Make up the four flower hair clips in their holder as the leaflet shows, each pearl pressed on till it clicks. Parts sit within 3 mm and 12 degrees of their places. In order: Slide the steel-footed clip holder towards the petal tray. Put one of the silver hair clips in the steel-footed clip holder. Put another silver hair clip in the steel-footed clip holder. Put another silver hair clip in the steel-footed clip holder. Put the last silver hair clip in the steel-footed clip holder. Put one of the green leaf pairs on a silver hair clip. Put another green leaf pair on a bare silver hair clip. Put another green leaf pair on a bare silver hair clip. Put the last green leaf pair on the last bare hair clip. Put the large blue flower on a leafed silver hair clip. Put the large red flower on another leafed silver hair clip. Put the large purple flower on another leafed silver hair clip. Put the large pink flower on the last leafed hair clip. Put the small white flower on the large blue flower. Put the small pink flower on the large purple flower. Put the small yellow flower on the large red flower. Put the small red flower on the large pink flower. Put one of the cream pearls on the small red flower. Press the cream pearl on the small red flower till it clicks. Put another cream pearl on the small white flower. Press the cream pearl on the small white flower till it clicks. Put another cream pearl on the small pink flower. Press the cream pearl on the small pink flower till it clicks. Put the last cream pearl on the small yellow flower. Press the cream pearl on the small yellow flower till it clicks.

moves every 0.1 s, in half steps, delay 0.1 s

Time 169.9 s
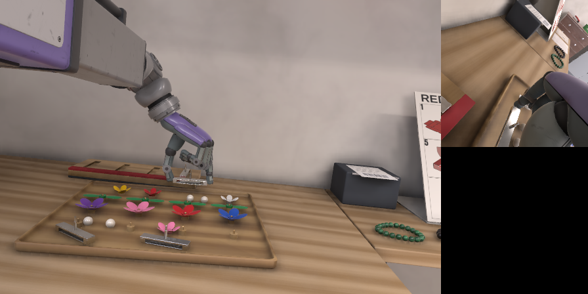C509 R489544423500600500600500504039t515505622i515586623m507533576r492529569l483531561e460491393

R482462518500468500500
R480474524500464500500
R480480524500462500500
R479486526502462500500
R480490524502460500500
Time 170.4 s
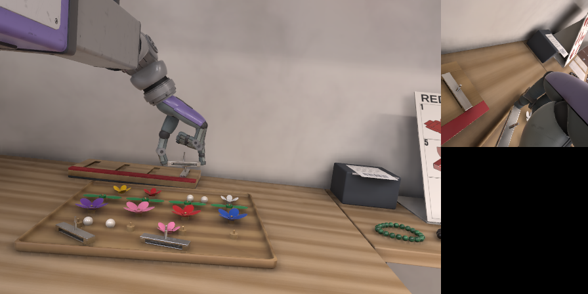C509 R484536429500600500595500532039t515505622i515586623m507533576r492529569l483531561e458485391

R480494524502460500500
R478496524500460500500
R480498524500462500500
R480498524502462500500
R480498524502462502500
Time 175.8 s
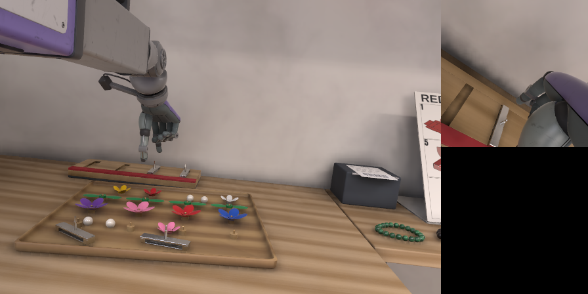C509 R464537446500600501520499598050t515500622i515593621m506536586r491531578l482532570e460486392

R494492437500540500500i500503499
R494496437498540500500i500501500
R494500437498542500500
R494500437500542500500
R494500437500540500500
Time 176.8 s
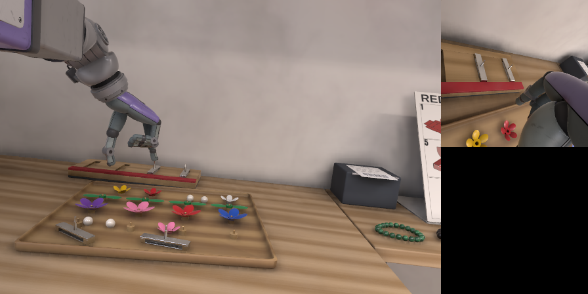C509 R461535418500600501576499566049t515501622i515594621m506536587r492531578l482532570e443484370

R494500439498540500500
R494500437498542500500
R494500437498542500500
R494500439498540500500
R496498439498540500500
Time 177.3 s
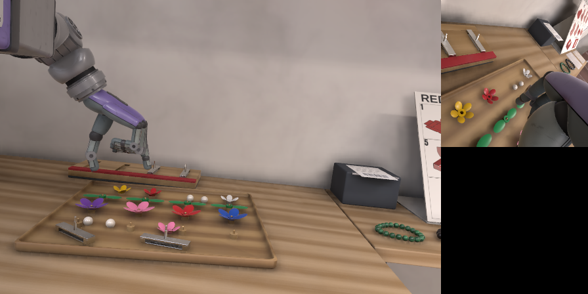C509 R459536403500600501593499535049t515501622i515594621m506536587r492531578l482532570e436484363

R494498439498540500500
R494500439498540502500
R494500439498540502500
R494500439498540502500
R494500439498540500500
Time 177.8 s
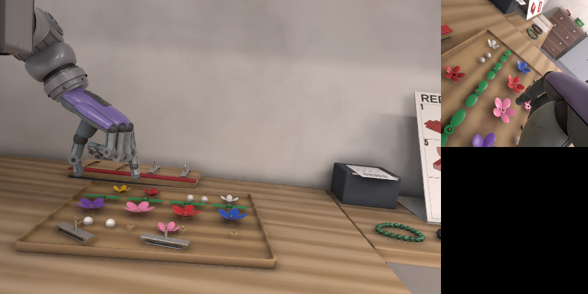C509 R457536386500600501600500498049t515501622i515594621m506536587r492531578l482532570e433484358

R494500437498540502500
R494502439498540502500
R493508443498538502500
R495516447498536502500
R496522453498530502500
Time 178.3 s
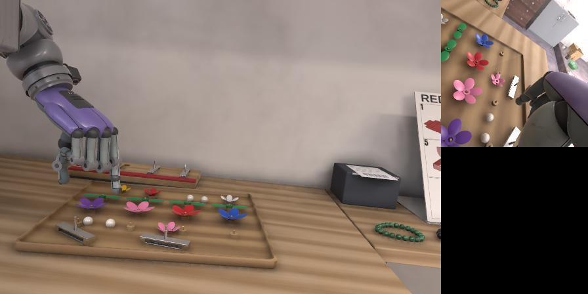C509 R455536372500600501594500465049t515501622i515594621m506536587r492531578l482532570e432485352

R497526464498524502500
R498526476498516500500
R499522488
R501514494
R502504498500502502500
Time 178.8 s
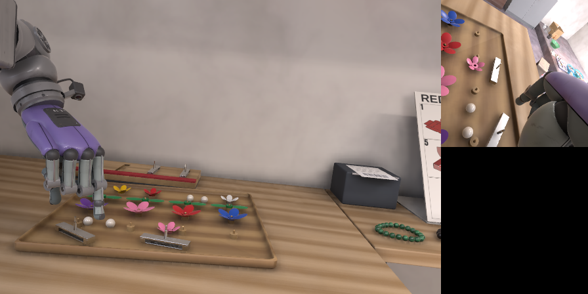C509 R454542364501600501586500449049t515501622i515594621m506536587r492531578l482532570e432489350

hold
hold
R500500498
hold
hold
R500500500
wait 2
R502500498
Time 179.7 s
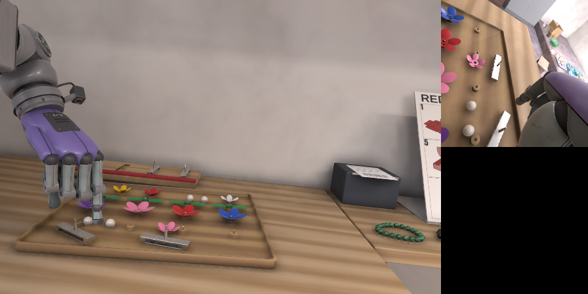C509 R454543364500600501585500448049t515501622i515594621m506536587r492531578l482532570e432490350

hold
hold
Rt500497500i500502500
hold
hold
Ri500501500
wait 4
R502498498
hold
hold
R502510500
R502520500
R502528500
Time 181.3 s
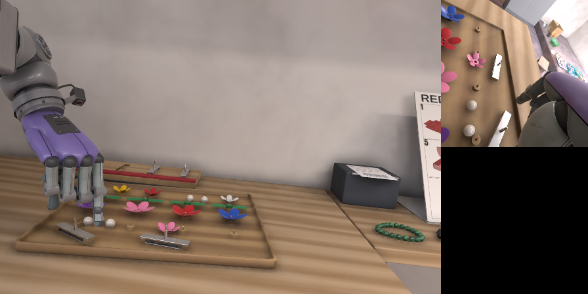C509 R454545364500600501585500448053t515498622i515596621m506536587r492531578l482532570e433491350

R500526500
R500520498
R502512498
R502508498
hold
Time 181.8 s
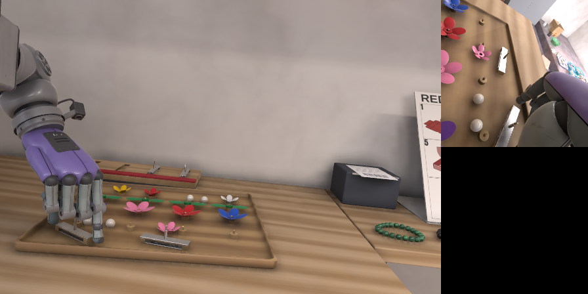C509 R454550364500600501585500448053t515498622i515596621m506536587r492531578l482532570e433495350

hold
Ri500498500
Rt500504499i500495501
Rt500507500i500492502
Rt500510500
Rt500503500i500499500
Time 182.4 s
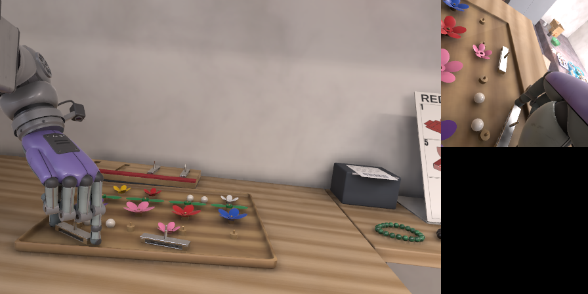C509 R454550364500600501585500448046t515502622i515591622m506536587r492531578l482532570e433496350

Rt500498500i500499500
Rt500501500i500494501m500500499l501500499
Rt500504500i500492501m500498496r500499496l501500497
Rt500506500i500493501l502499496
Rt500507500i500493501m500498496r500499496l501499496
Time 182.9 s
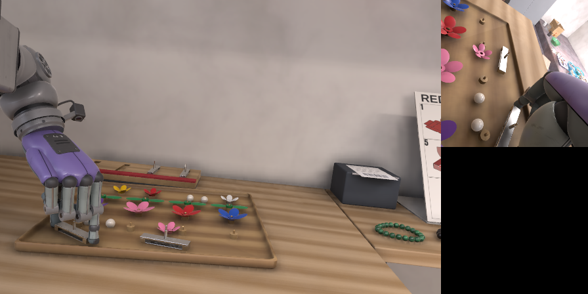C509 R454550364500600501585500448041t515504622i515586623m507535584r492531576l482532568e433496350

Rt500508500m500498496r500499496l501499496
Rt500507500m500498496r500499496
Rm500499496r500499496l501500497
Rr500499496
hold
R502494498m500500498r500500497
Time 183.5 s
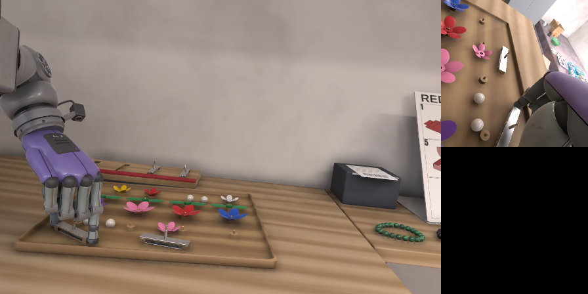C509 R454550364500600501585500448040t515504622i515585623m507533578r492529570l483530562e433496350

R502488498
R502484500
R500478500
R500466500500498500500
R500456504500492500500
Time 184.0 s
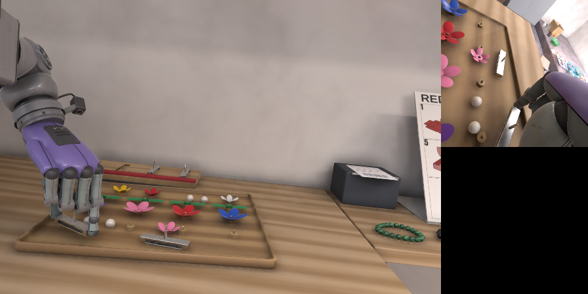C509 R454548364500600500585500448040t515504622i515585623m507533576r492529569l483531561e433494351

R499452512498484500500
R496456522500474500500
R493466530500466500500
R491476533500460500500
R491484535500458498500
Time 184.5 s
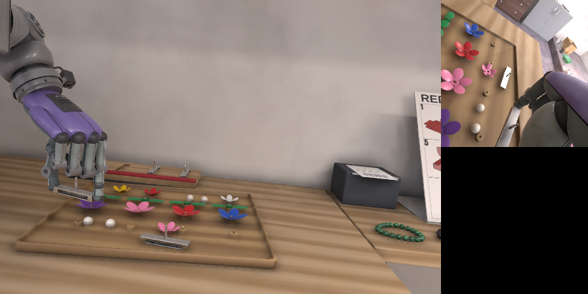C509 R453537368500600500593500463040t515504622i515585623m507533576r492529569l483531561e430485350

R489490535502458500500
R489494537502458500500
R491496537502460500500
R490498539502460500500
R490498539502458500500
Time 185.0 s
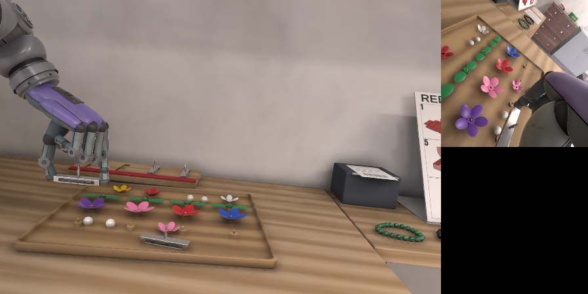C509 R450535379500600500600500501040t515504622i515585623m507533576r492529569l483531561e427484350

R490498541502458500500
R488498541500458500500
R488498543502458500500
R488500545502458500500
R488500545502460500500
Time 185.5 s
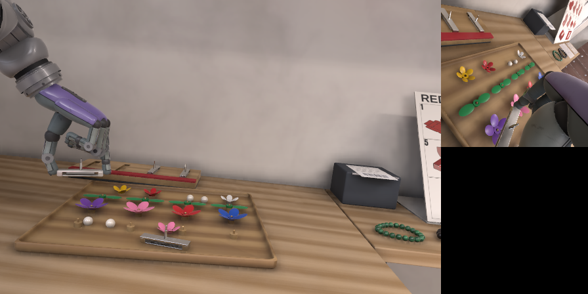C509 R447535388501600499594500533040t515504622i515585623m507533576r492529569l483531561e427484351

R488498547502460502500
R487498549502460502500
R487498551502458502500
R487498553502458500500
R485498557502458500500
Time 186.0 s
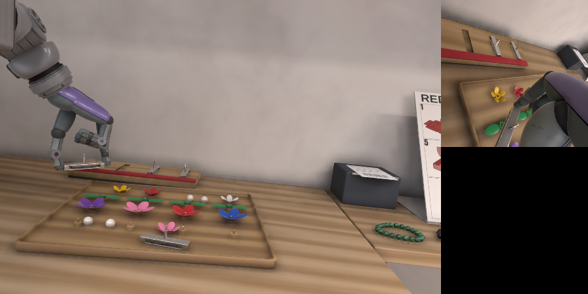C509 R443535402500600500575500567040t515504622i515585623m507533576r492529569l483531561e429484355

R485498559502458500500
R484498563500460502500
R482498567500460502500
R479498572502460502500
R479498576502458502500
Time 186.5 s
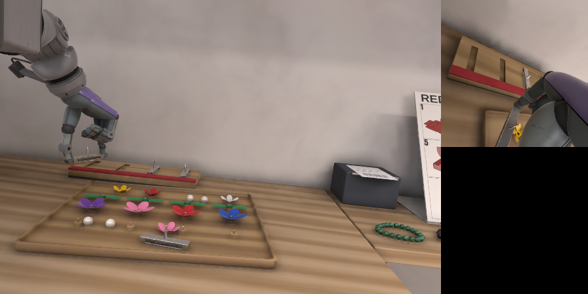C509 R438535418501600499547500588040t515504622i515585623m507533576r492529569l483531561e432484366

R476498586502458502500
R473498598502458502500
R470502604502462502500
R472506602502470502500
R476514588502478502500
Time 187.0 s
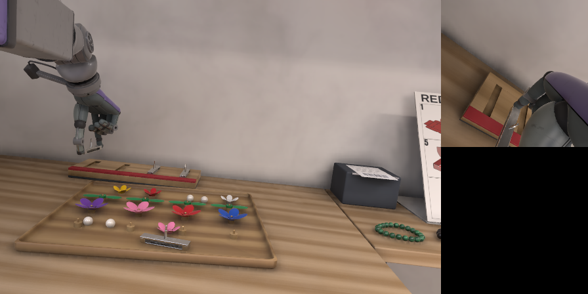C509 R432535438501600499517500599040t515504622i515585623m507533576r492529569l483531561e434484386

R482524569502484502500
R488530545
R496528524502496502500
R499520508
hold
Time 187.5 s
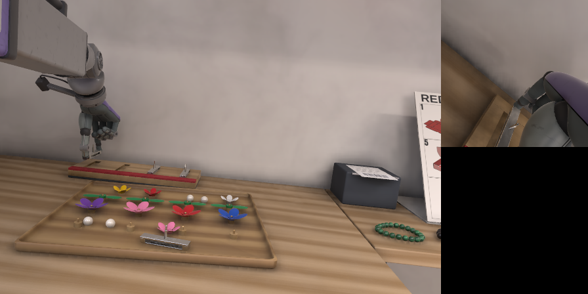C509 R428542454500600500504500600040t515504622i515585623m507533576r492529569l483531561e433489401

hold
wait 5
R502494498
hold
hold
R500498496
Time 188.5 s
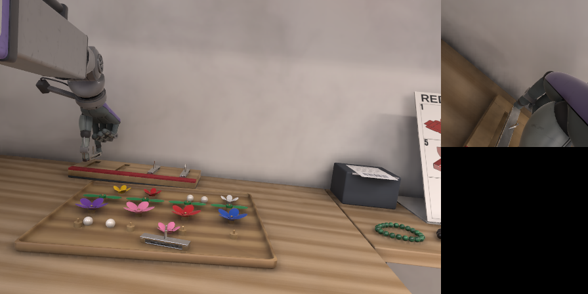C509 R427542455500600500504500600040t515504622i515585623m507533576r492529569l483531561e433490401

hold
R500500498
R502504498
R502508498
R502508496
R502508498
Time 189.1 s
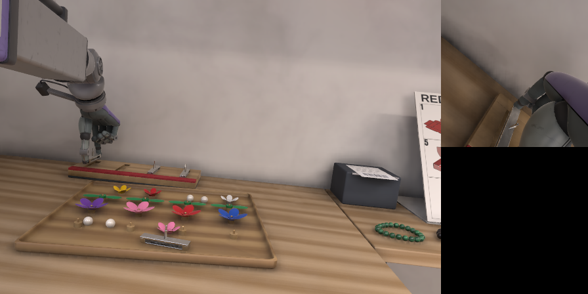C509 R427544455500600500504500600040t515504622i515585623m507533576r492529569l483531561e433491401

R502508498
hold
R500502496t500505500i500496500
Rt500502500i500499500r500500499
Rt500499500i500501500r500500501
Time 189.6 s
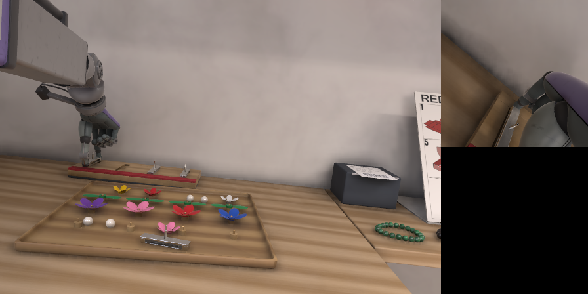C509 R427546454500600500504500600040t515504622i515585623m507533576r492529569l483531561e433493401

R502496498r499500500
Rt500499500i500501500r500500499
Rt500499500r500500499
Rt500497500i500503500
Rt500494500i500508499m500501503r500500502l500500502
Rt500493500i500509498m500502507r500501503l499501504
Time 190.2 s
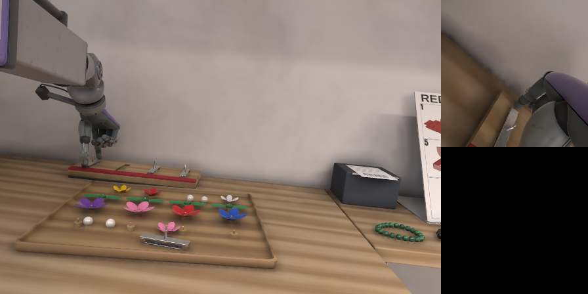C509 R427546455500600500504500600045t515501622i515589622m507533576r492529569l483531561e433493401

Rt500497500m500503508l500501505
Rm500502506r499501503l500501504
Rt500502500m500501504r499501503l500501504
Rm500501502r499501503
Rr500501503
Rl500501502
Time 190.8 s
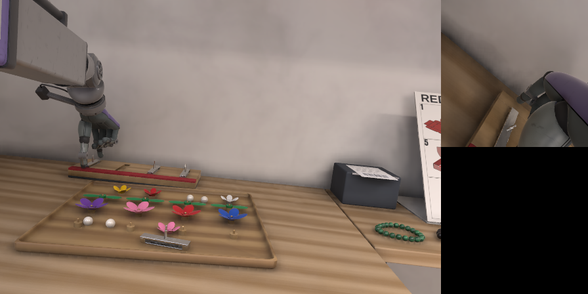C509 R427546455500600500504500600054t515497622i515597621m507536586r491531576l482532568e433493401

hold
Rl500500502
hold
R502492498m500500501
R502484498
R505472492500498500500
R510460483500494500500
R521454466500486500500
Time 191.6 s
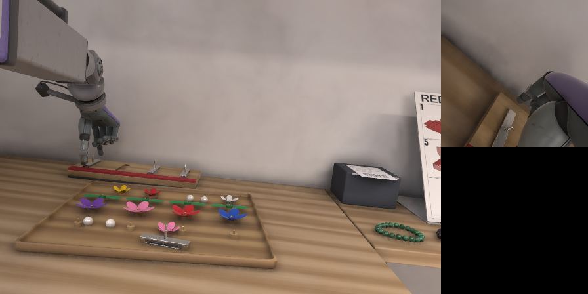C509 R428543454500600500504500600054t515498622i515597621m507536587r492532578l481532570e433491401

R535460447500478500500
R547472428500470500500
R554484417500464500500
R556494411500460500500
R558498411498460500500
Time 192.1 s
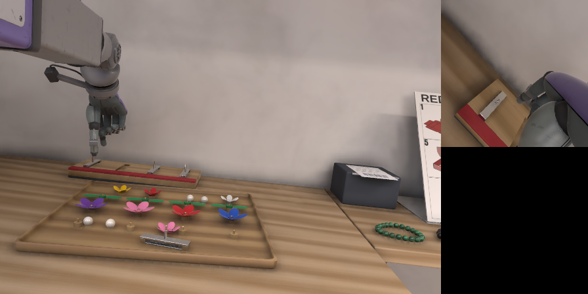C509 R435536443500600500487500599054t515498622i515597621m507536587r492532578l481532570e445484388

R558498411498460500500
R561498409498460502500
R559498409498460502500
R559498409498460500500
R558500411498460500500
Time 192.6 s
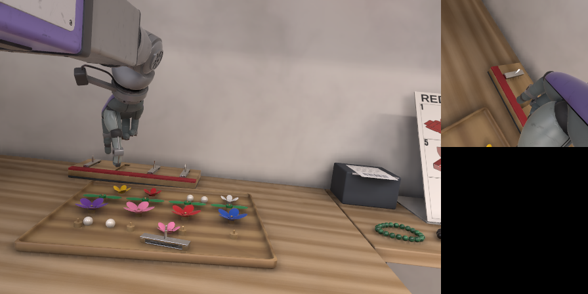C509 R450535419500600500452500587054t515498622i515597621m507536587r492532578l481532570e464484371

R558500411498460500500
R558500411498460502500
R558498411498460500500
R558498411498460500500
R558498411498460500500
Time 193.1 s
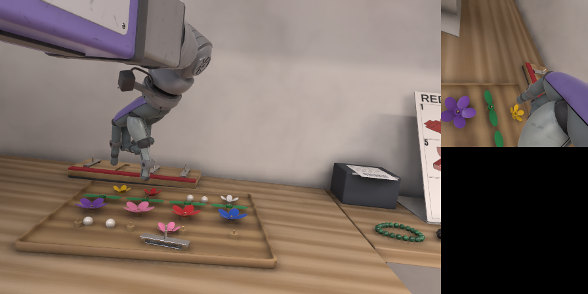C509 R463536399500600501427499569054t515498622i515597621m507536587r492532578l481532570e481484357

R559500409496460500500
R558500411496460500500
R556502415496462500500
R554508419498464500500
R547516430498468500500
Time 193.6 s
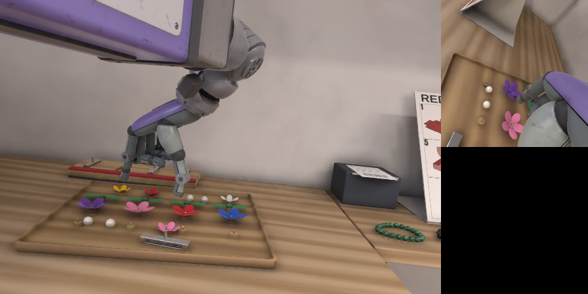C509 R478535375500600501407500538054t515498622i515597621m507536587r492532578l481532570e495484345

R537526445498474500500
R523532464496484500500
R514530479496492498500
R507518491498496498500
R502508496
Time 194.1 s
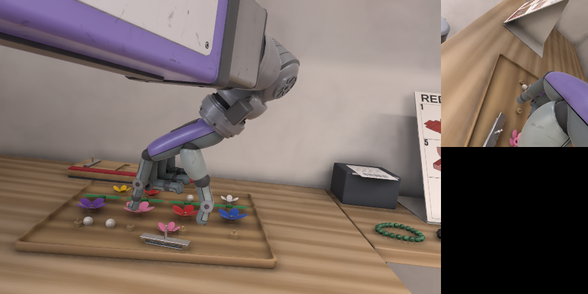C509 R486541363500600500402500520054t515498622i515597621m507536587r492532578l481532570e502489340

hold
R500500500
hold
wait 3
R498500500
hold
